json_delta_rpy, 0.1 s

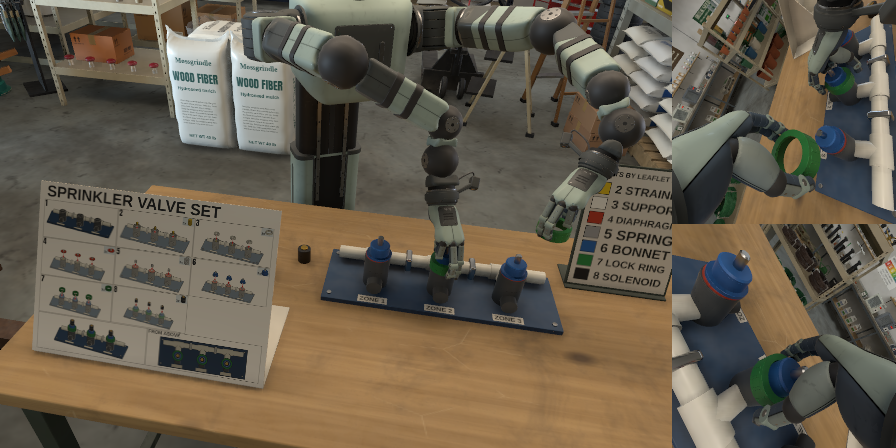R 552 33 90, -1 -1 -100, 98 -19 -1, 68, tips 9 0 104, 19 81 105, 5 79 105, -9 35 49. L 634 196 199, 1 -1 -100, -36 93 -1, 54, tips 13 -6 105, 20 -73 105, 5 -72 105, -8 -35 51. Base. Camera 1171 -449 707, -76 30 -58, 33 94 4

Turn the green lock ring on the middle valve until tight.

{"right": {"position": {"x": -0.5, "y": 0.4, "z": 2.1}, "grip": 0.88, "index": {"index_x": 1.1, "index_y": -0.7, "index_z": 0.1}, "middle": {"middle_x": -0.3, "middle_y": -1.5, "middle_z": -0.2}, "ring": {"ring_x": 0.0, "ring_y": -0.9, "ring_z": 3.4}}, "left": {"position": {"x": -0.4, "y": -2.0, "z": -0.1}, "grip": 0.49}}
